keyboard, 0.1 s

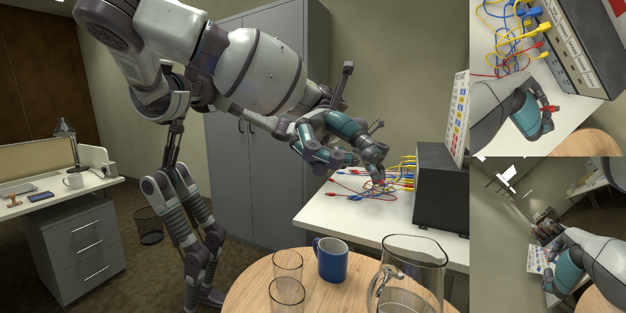R 164 94 289, 34 34 -88, -93 0 -36, 7, tips 24 39 133, 26 78 135, 9 54 93. L 521 345 820, -25 52 -82, -58 -76 -30, 0, tips 25 -44 133, 28 -71 136, 9 -56 79. Base. Camera 1251, -2 24 97, 100 7 0

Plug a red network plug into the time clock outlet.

L> d4 r6 s2 k2 q4 j5
